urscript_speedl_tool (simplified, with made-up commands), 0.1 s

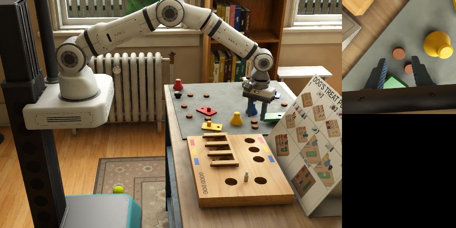R 330 687 1353, 0 100 0, -81 0 59, 41. Base. Camera 751, 0 45 89, 100 0 0

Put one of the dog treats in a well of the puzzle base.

speedl(in_tool([0.001, -0.005, 0.111, 0.00, 0.00, 0.00]), a=5)
rq_move(159)
set_base([0.000, 0.000, 0.00])
